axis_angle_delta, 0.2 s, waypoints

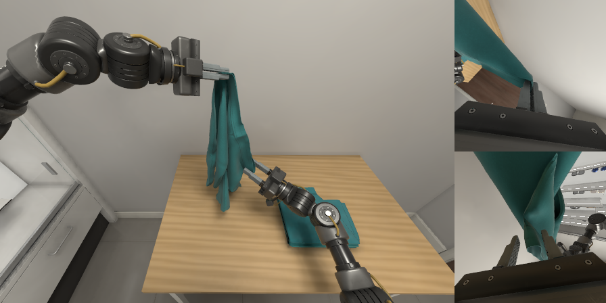R 582 -84 299, 54 80 28, -83 56 0, 45. L 593 10 624, 48 -83 -26, 42 -4 91, 4. Base. Head 0 42. Camera 134 0 777, 74 0 -67, 0 -100 0

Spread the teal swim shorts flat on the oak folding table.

right position: 0.0 0.0 0.0; rotation: -0.29 -0.87 -0.39 0.1
left position: 0.0 0.0 0.1; rotation: -0.60 -0.80 0.08 0.2; gripper: 0.5
base: 0.0 0.0 0.0
head: -0.1 0.2
